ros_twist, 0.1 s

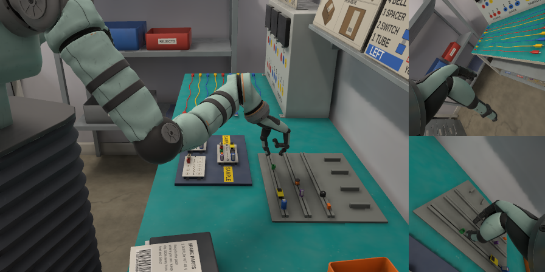R 369 -575 66, 0 0 -100, 36 -93 0, 12, tips 13 22 104, 13 56 105, 5 36 63. L 554 82 256, 0 0 -100, -100 0 0, 81, tips 13 10 103, 18 -89 104, 3 -89 105. Base. Camera -488 -741 511, 83 36 -42, 39 -92 -2

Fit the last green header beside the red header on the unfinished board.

right_twist: {linear: {x: 0.001, y: -0.001, z: -0.042}, angular: {x: 0.00, y: 0.00, z: 0.00}}
right_gripper: {position: 0.011}
right_thumb: {thumb_x: 0.000, thumb_y: 0.000, thumb_z: 0.000}
right_index: {index_x: 0.000, index_y: 0.000, index_z: 0.000}
right_middle: {middle_x: 0.000, middle_y: 0.000, middle_z: 0.000}
left_twist: {linear: {x: 0.000, y: 0.000, z: 0.000}, angular: {x: 0.00, y: 0.00, z: 0.00}}
left_gripper: {position: 0.081}
left_thumb: {thumb_x: 0.000, thumb_y: 0.000, thumb_z: 0.000}
left_index: {index_x: 0.000, index_y: 0.000, index_z: 0.000}
left_middle: {middle_x: 0.000, middle_y: 0.000, middle_z: 0.000}
cmd_vel: {linear: {x: 0.000, y: 0.000}, angular: {z: 0.00}}
